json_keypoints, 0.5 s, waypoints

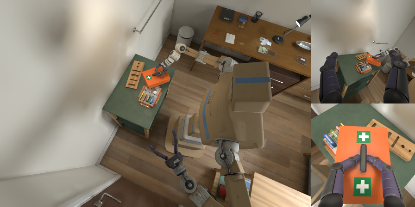R 496 -344 971, 53 36 -77, 56 -83 0, 10, tips 0 -13 145, 0 14 146. L 358 257 1305, 66 -75 -7, -68 -63 37, 126, tips 0 75 146, 0 -74 147. Base. Camera 404 352 2075, 4 -35 -94, -98 -20 4
{"right": {"points": [431.6, -386.6, 1063.3, 487.2, -331.2, 971.3, 504.0, -356.2, 971.4], "thumb": [0.0, -13.1, 145.2], "index": [0.0, 13.6, 145.9]}, "left": {"points": [279.8, 347.3, 1313.8, 308.4, 211.0, 1332.2, 408.5, 303.0, 1278.7], "thumb": [0.0, 74.6, 146.0], "index": [0.0, -74.1, 146.5]}, "base": [0.0, 0.0, 0.000]}

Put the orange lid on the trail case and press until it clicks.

{"right": {"points": [485.7, -292.8, 1071.4, 510.8, -219.8, 979.0, 528.7, -228.7, 979.0], "thumb": [0.0, 1.6, 138.3], "index": [0.0, -9.1, 135.0]}, "left": {"points": [280.1, 347.7, 1313.4, 308.7, 211.4, 1332.0, 408.7, 303.4, 1278.3]}, "base": [-0.1, -0.1, 0.000]}
